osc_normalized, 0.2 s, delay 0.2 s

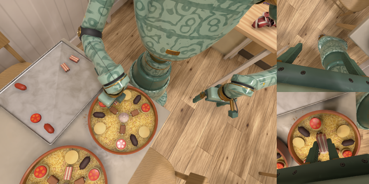R 364 -215 904, 0 -1 -100, -86 50 0, 24. L 302 217 891, 0 0 -100, 0 -100 0, 110. Base. Camera 554 -181 1518, -36 10 -93, -12 98 15

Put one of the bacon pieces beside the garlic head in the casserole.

[0.161, 0.220, -0.048, 0.001, -0.004, 0.014, 0.62, 0.000, 0.000, 0.000, 0.000, 0.000, 0.000, -1.00, 0.000, 0.000, 0.000]
